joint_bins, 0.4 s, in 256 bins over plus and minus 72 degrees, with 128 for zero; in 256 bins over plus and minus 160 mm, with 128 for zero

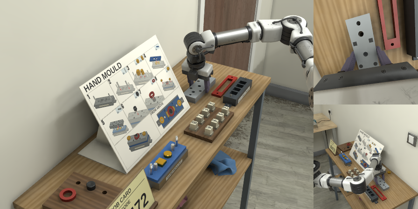R joints 54 100 -93 104 -93 96 134, 743 -83 20, 3 -28 -96, -100 -8 0, 58. Torso joints 598. Camera 8 1189 894, 50 -67 -55, -81 -59 -1

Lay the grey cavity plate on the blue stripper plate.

130 131 135 131 131 133 124 111 129
